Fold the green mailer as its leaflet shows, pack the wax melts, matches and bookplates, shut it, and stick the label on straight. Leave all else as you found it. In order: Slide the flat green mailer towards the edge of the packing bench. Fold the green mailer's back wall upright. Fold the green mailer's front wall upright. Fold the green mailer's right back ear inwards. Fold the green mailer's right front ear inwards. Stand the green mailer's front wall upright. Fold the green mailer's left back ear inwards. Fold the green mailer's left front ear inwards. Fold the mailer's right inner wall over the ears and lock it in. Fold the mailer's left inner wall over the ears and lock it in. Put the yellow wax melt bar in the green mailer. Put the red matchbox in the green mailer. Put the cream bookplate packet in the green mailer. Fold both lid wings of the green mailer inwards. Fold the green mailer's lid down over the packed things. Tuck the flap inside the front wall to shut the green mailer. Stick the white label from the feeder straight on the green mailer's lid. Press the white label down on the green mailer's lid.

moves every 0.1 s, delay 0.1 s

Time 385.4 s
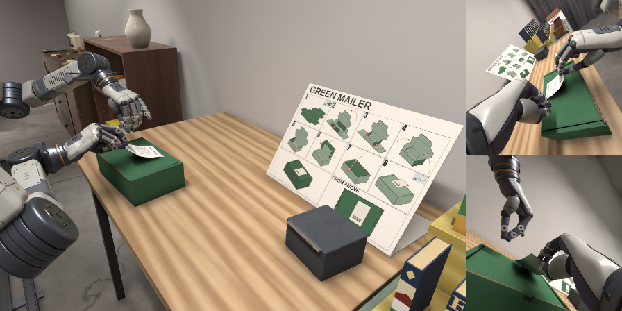C526 R423591450573550547542413527000t516546622i524557625m506556624r490543556l478542551e422585349 L419589478517598488420521556000t515459624i521449626m504450625r487449622l472396602e318576507

hold
R500504498500499500500
R499508497
R498511495500499500500
R498510496
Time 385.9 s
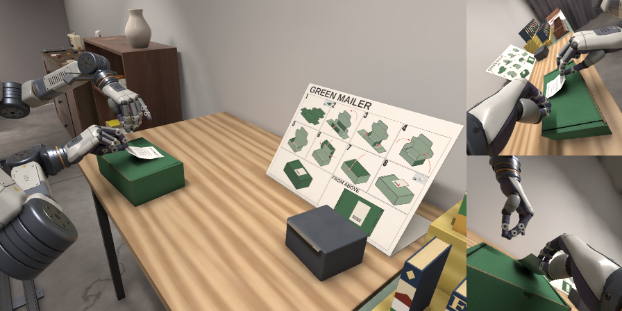C526 R423593449572550548542413528000t516546622i524557625m506556624r490543556l478542551e421585348 L419589478517598488420521556000t515459624i521449626m504450625r487449622l472396602e318576507

R498510497
R498509498
R498508498
R499505499
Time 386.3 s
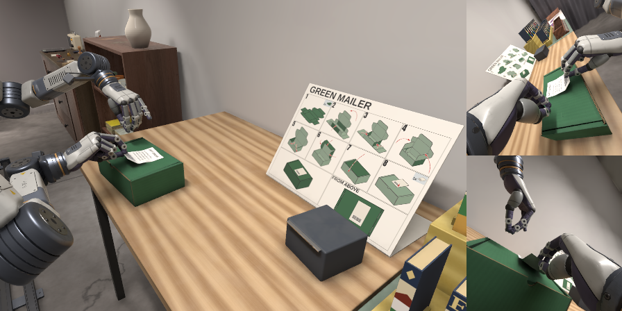C526 R422597448572550548541413528000t516546622i524557625m506556624r490543556l478542551e420586346 L419589478517598488420521556000t515459624i521449626m504450625r487449622l472396602e318576507

hold
hold
R500500500500499500500 L510503489
R500500500500498500500 L521507478
